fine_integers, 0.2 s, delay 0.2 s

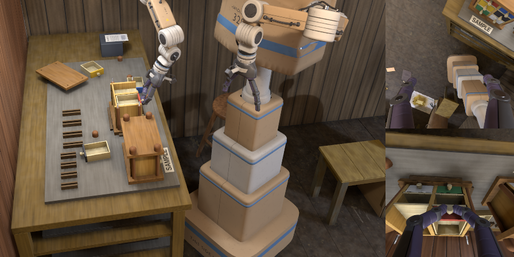R 444 -230 125, 40 -21 -89, 49 87 2, 7, tips 0 -12 145, 0 12 146. L 360 197 322, 0 0 -100, 0 -100 0, 126, tips 0 75 146, 0 -74 147. Base. Camera 1421 1021 1205, -56 -56 -61, -73 69 4
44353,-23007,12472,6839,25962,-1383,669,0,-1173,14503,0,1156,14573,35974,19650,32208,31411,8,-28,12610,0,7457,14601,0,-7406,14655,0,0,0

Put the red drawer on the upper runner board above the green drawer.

44501,-23003,12469,6835,25941,-1377,0,0,-73,14003,0,-544,13773,35980,19651,32199,31405,7,-32,12610,0,7457,14601,0,-7405,14655,-7,-13,-1
